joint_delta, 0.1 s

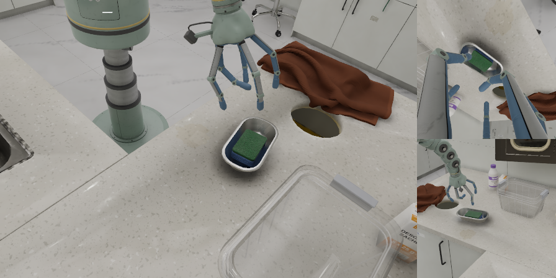R joints -20 21 -14 16 30 11 -106, 533 417 983, 20 30 -93, -64 76 11, 127, tips 0 -65 191, -18 6 170, 38 53 192, -47 64 192, -75 -24 192. Torso joints 288. Camera 1079 260 1429, -66 11 -75, 6 99 9

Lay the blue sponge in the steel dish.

done
